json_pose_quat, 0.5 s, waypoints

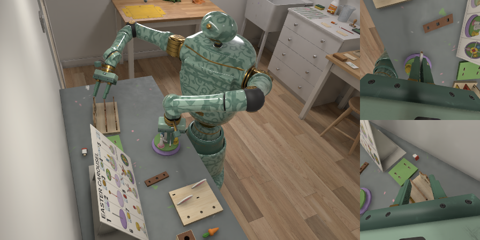R 506 -390 188, 72 26 -65, 33 -94 -1, 43. L 509 61 179, -3 -1 -100, 59 -81 -1, 4. Base. Camera 1162 489 1023, -63 -38 -68, -59 80 10
{"right": {"position": [0.506, -0.390, 0.188], "rotation": [0.075, -0.894, -0.151, -0.414], "gripper": 0.043}, "left": {"position": [0.509, 0.061, 0.179], "rotation": [0.001, -0.951, -0.308, 0.015], "gripper": 0.004}, "base": [0.000, 0.000, 0.000]}

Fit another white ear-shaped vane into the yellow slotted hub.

{"left": {"position": [0.451, -0.011, 0.212], "rotation": [-0.004, -0.820, -0.572, 0.020], "gripper": 0.000}}
